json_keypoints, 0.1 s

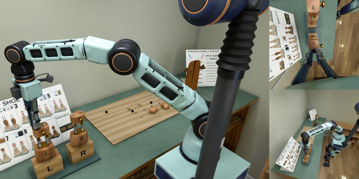R 467 466 289, -1 1 -100, -97 -23 1, 14. Base. Camera -309 594 811, 69 -55 -47, -61 -79 3
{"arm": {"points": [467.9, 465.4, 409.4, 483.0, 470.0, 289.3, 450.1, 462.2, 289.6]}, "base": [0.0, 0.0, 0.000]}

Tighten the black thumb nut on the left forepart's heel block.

{"arm": {"points": [467.2, 464.7, 408.6, 486.4, 461.6, 288.4, 446.3, 470.3, 288.8]}}
